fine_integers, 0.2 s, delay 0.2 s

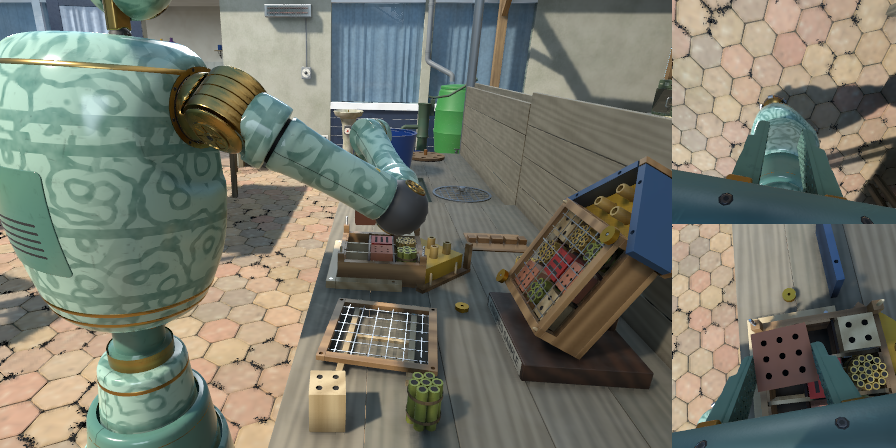R 535 -218 187, 48 29 -83, 52 -86 0, 53. L 344 330 161, 0 -1 -100, 54 -84 0, 29. Base. Camera -442 -749 514, 79 50 -34, 54 -84 1
53531,-21809,18701,-27574,-7658,-8455,5252,34366,32988,16145,30115,8750,-67,2920,0,0,0

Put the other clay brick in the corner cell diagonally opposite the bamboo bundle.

55679,-18641,15967,-27311,-6666,-9876,4232,34335,32996,16148,30110,8749,-68,2920,2,4,0
